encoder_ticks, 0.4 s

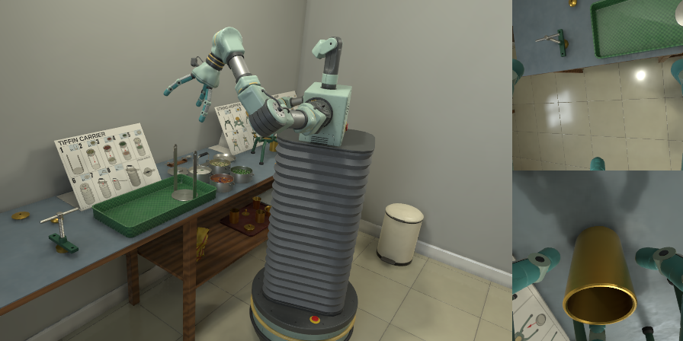R joints 24 81 -42 71 -102 81 17, 365 -613 819, 9 21 -97, -54 83 13, 80, tips 0 -48 147, 42 24 146, -41 24 146. L joints 119 76 -71 104 -152 147 -127, 423 498 1262, 47 14 -87, 3 -99 -14, 142, tips 0 82 147, 71 -41 147, -71 -41 147. Torso joints 383. Base. Camera -127 1678 1564, 23 -90 -38, -96 -28 7
2324,2965,1568,2860,886,2972,2239,80,0,-48,147,42,24,146,-41,24,146,3397,2913,1244,3226,314,3725,608,142,0,82,147,71,-41,147,-71,-41,147,383,0,0,2048

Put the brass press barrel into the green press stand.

2370,2972,1540,2963,705,3024,2449,80,0,-48,147,42,24,146,-42,24,146,3397,2913,1244,3226,314,3725,608,142,0,82,147,71,-41,147,-71,-41,147,383,0,0,2048
